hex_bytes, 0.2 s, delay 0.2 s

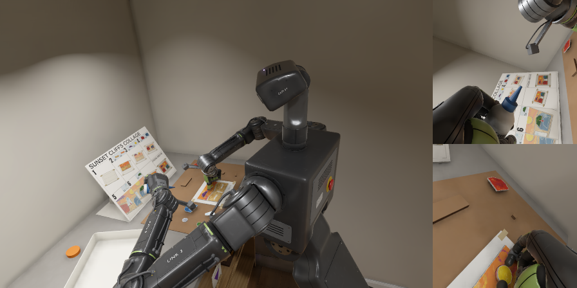R -97 766 1086, -1 100 0, 13 1 99, 12, tips 18 28 107, 18 64 108, 6 45 64, -10 42 58, -21 41 52. L -295 594 847, -57 66 49, -9 54 -84, 5, tips 15 -34 123, 20 -55 125, 4 -52 124, -12 -51 122, -27 -60 109. Base. Camera 769, -4 44 90, 100 9 0

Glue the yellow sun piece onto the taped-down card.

800800800800800800CA27F77D38007F88378028007F98198017F78167FE80080D800800800800800800FFF800800800800800800800800800800800800800800800800800800
